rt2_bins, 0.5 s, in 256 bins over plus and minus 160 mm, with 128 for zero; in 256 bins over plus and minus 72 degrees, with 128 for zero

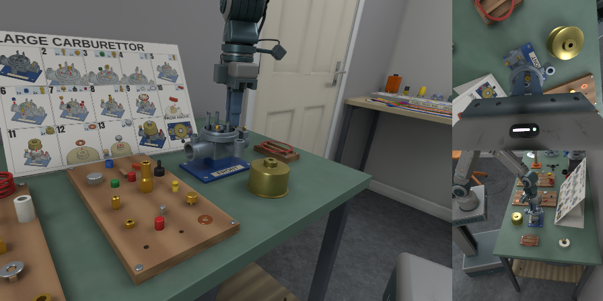R 508 -256 100, 0 0 -100, -77 64 0, 12. Camera 236 237 243, 46 -81 -36, -85 -52 7

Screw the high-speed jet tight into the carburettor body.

0 131 127 128 128 128 211 193
